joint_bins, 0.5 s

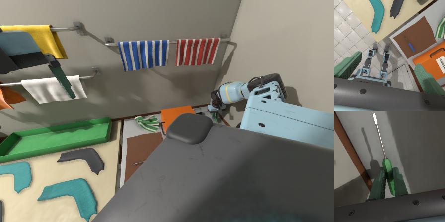R joints 103 96 -130 64 100 -55 -166, 169 -792 827, -13 -12 -98, 72 68 -18, 16. L joints 128 -3 -73 67 -74 112 -104, 428 -61 1278, 0 0 -100, 0 -100 0, 110. Torso joints 484. Base. Head -54 40. Camera 106 -69 1416, 45 -62 -64, -81 -58 0

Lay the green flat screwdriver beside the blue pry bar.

129 134 138 136 114 121 137 0 128 128 128 128 128 128 128 255 128 128 128 128 128 128
